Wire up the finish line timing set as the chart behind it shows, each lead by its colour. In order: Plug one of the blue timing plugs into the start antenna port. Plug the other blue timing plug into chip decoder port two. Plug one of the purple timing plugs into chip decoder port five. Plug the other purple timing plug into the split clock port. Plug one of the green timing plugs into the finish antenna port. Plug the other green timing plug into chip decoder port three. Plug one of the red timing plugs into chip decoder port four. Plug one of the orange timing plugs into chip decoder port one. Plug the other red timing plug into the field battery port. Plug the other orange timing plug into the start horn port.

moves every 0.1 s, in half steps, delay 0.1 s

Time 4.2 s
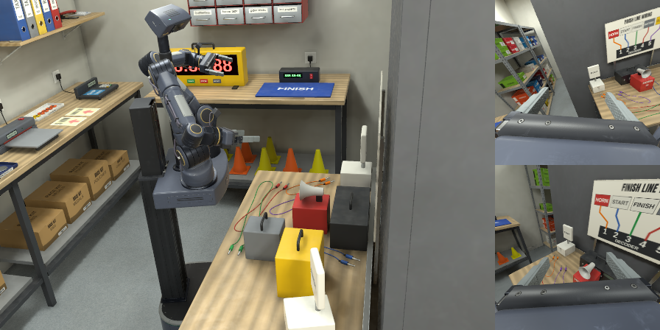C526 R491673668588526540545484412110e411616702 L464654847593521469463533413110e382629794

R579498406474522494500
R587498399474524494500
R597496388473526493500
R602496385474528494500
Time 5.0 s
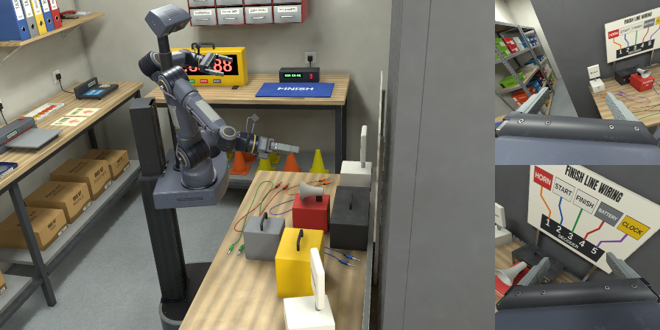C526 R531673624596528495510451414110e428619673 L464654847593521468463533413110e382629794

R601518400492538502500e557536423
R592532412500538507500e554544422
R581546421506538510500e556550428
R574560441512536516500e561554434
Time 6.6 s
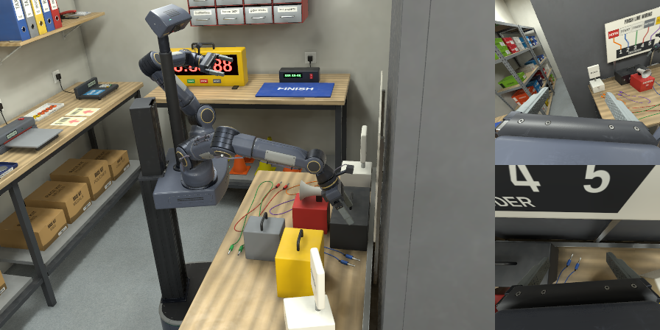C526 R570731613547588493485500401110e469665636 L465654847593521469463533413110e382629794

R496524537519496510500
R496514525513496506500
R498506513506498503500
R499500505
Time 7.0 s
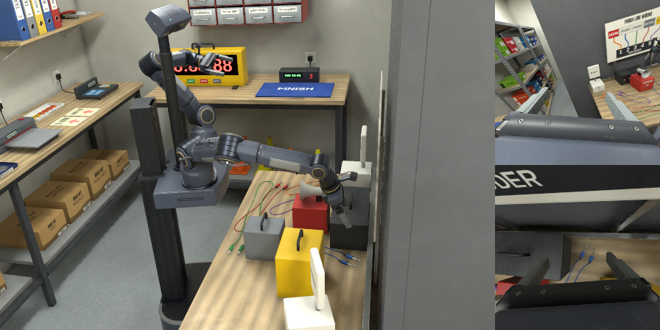C526 R570736620542591506488512401110e471668636 L465654847593521469463533413110e382629794

hold
hold
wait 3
R497496502
hold
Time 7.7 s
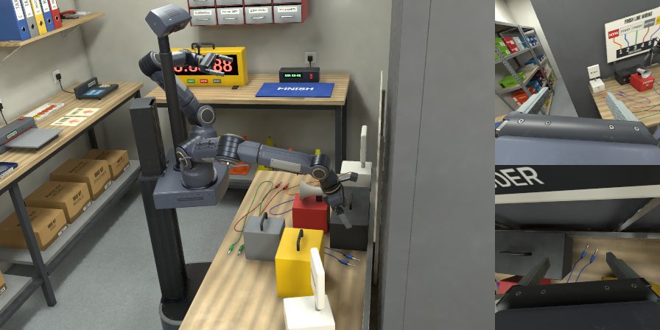C526 R570736620542591506488512401110e471668636 L465654847593521469463533413110e382629794

hold
hold
R499510503500498500460
R499524503502498499460
R499542503502500499460
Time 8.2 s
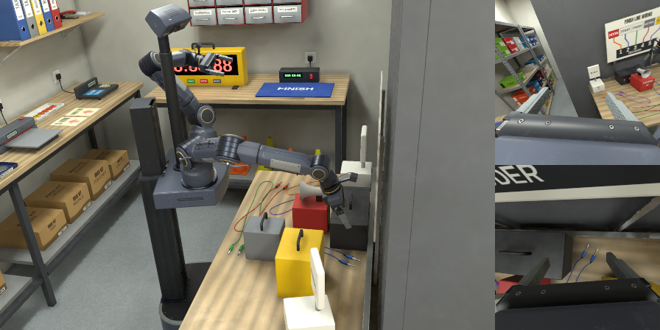C526 R570738620542591507489512401110e471670635 L465654847593521469463533413110e382629794

R498550501500500500500
R498552501
R498548501500500500460
R498538501500500500460
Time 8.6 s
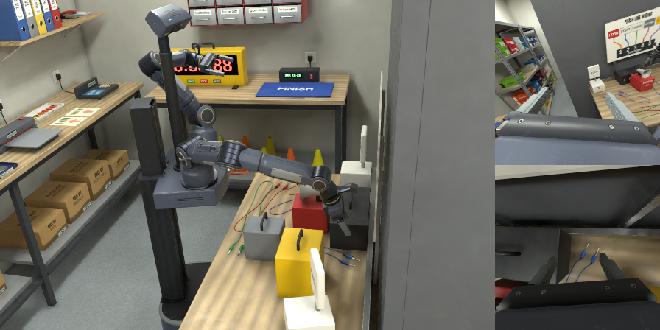C526 R570749620541591507489513401069e472675634 L465654847593521469463533413110e382629794

R498526501499500498463
R498512501
hold
hold
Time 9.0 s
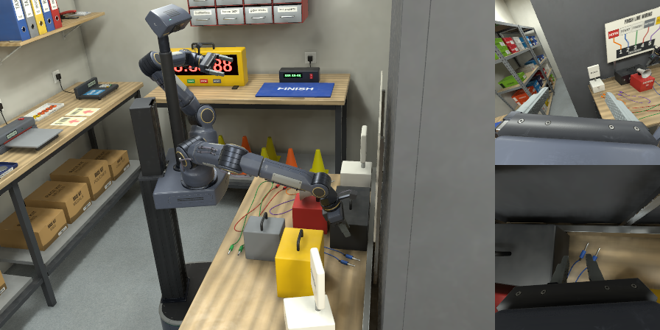C526 R570753620542590507489512401032e472677633 L465654847593521469463533413110e382629794

hold
R501510502
R505526501
R505546501
R505560501498500501500
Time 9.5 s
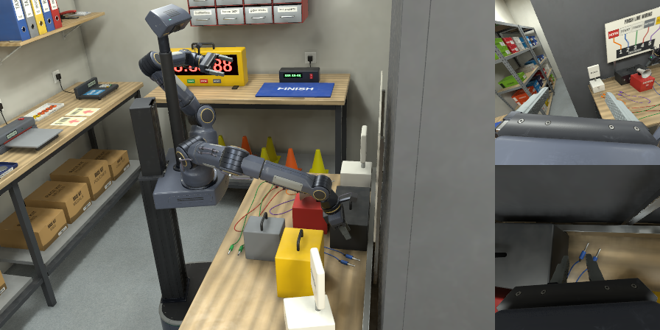C526 R571758620542591507489513401032e474681633 L465654847593521469463533413110e382629794

R504572502
R504576502
R501570502
R500558500
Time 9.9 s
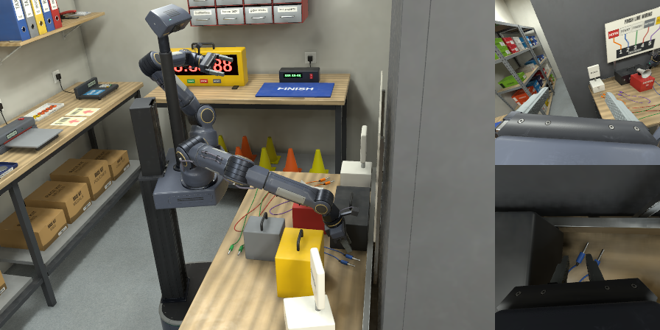C526 R572774620541591506489512401032e477691634 L465654847593521469463533413110e382629794

R500540500500500500500
R498524501
hold
R498502501
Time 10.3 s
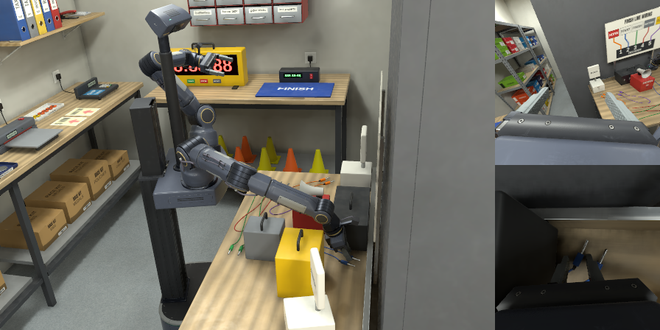C526 R572781620541591507489512401032e478695634 L465654847593521469463533413110e382629794

hold
R498498501500500500468
hold
hold
hold
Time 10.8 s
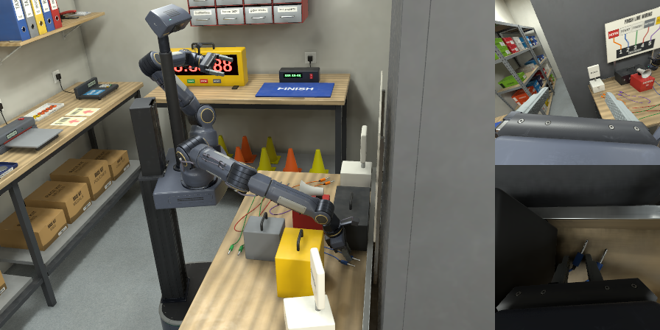C526 R572780620541591507489512401016e478695634 L465654847593521469463533413110e382629794

hold
hold
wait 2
R498488501
R498478501
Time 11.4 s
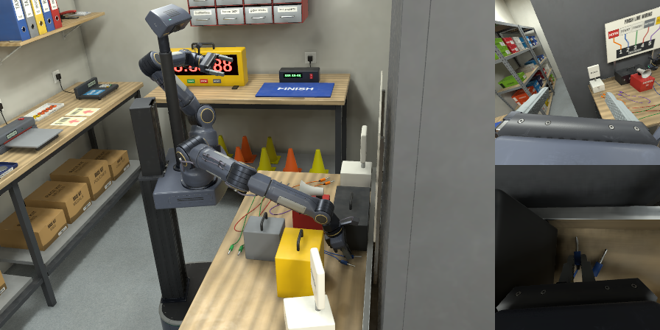C526 R572780620541591507489512401012e478695634 L465654847593521469463533413110e382629794

R501480502
R499490503
hold
hold
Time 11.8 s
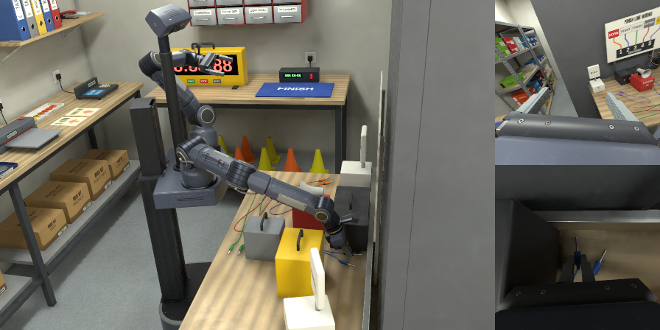C526 R572777620541591507489512401012e478693634 L465654847593521469463533413110e382629794

R498484501
R498470501
R499458503
R499452503
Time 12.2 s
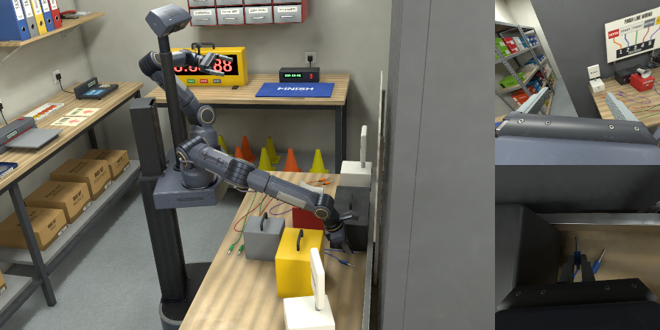C526 R572773620541591507489512401012e477690634 L465654847593521469463533413110e382629794

R498440504
R499428505
R498412508
R498402513
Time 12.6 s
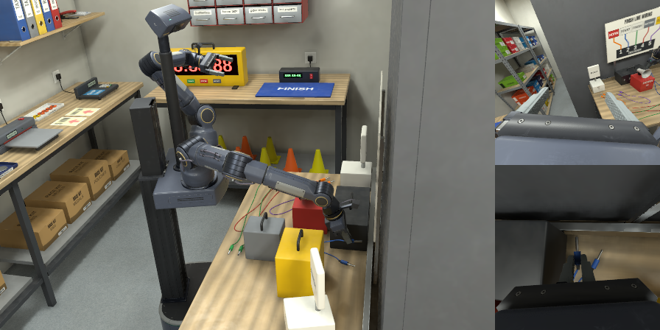C526 R572758621541591506489512401012e475681634 L465654847593521469463533413110e382629794

R497394515
R498392520500500500500
R497388523497502499500
R498388524
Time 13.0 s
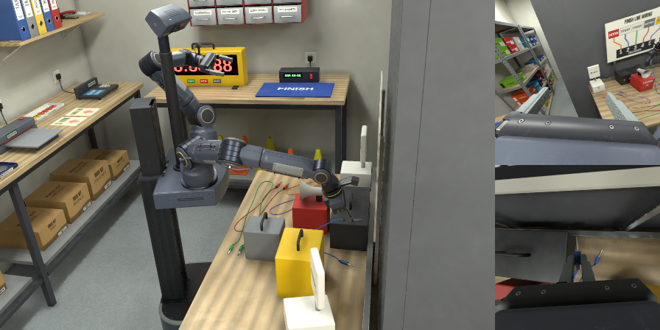C526 R571736624542591505488511401012e471668636 L465654847593521469463533413110e382629794

R497390527
R498390533500502500500
R501406538498502501500
R505420548498502501500
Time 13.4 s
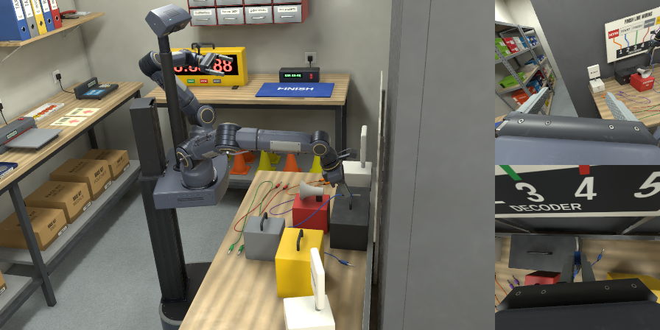C526 R571714631542591504487510401012e470658641 L465654847593521469463533413110e382629794

R509446559497504499500
R515472570497504499500
R522488586496504500500
R525496599496506500500
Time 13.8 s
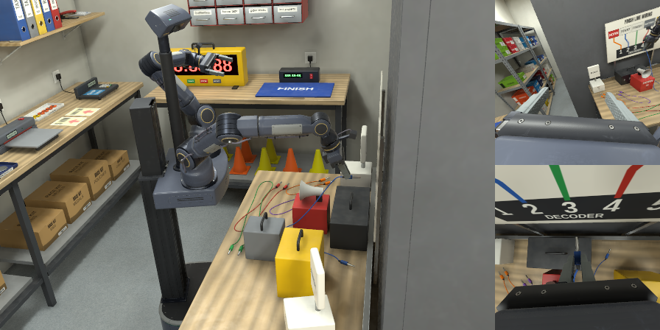C526 R575707645541591501484508402012e472652647 L465654847593521469463533413110e382629794

R526498610496506500500
R526500610496506500500
R525504608495506499500
R520512606495506499500
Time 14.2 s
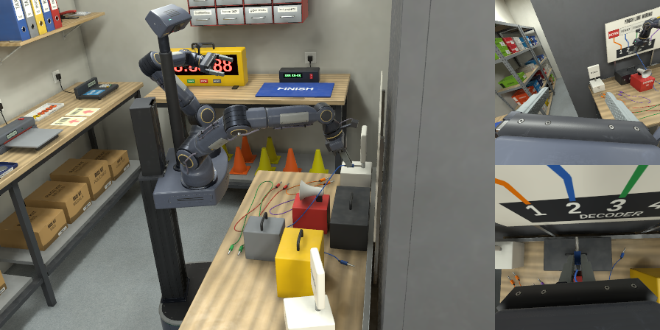C526 R581707668541591496480505402012e480649657 L465654847593521469463533413110e382629794

R514524605496506500500
R509538603496506500500
R504548599496504500500
R501552594497504499500
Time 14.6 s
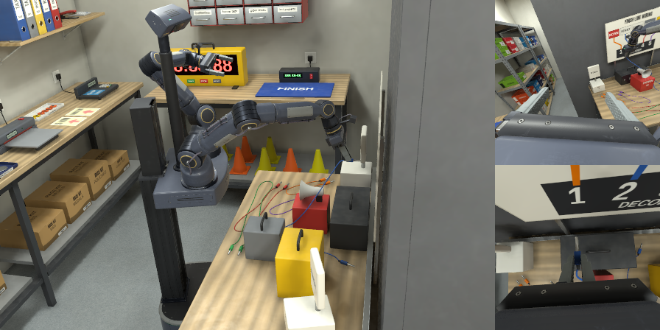C526 R583715689541591491476501403013e487650667 L465654847593521469463533413110e382629794

R501556597
R500554595498502501500
R499556598
R500556595
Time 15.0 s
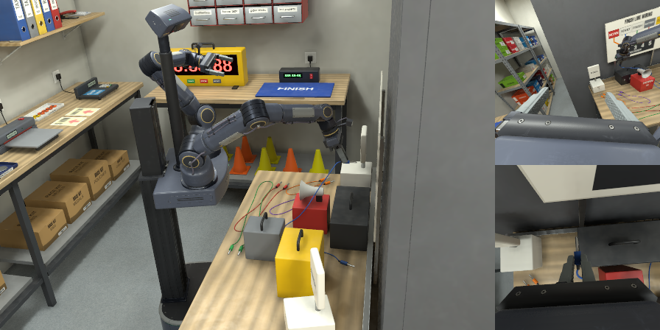C526 R584727710540591489474499403013e495654677 L465654847593521469463533413110e382629794

R498556596
R493554596
R484554597
R476554595
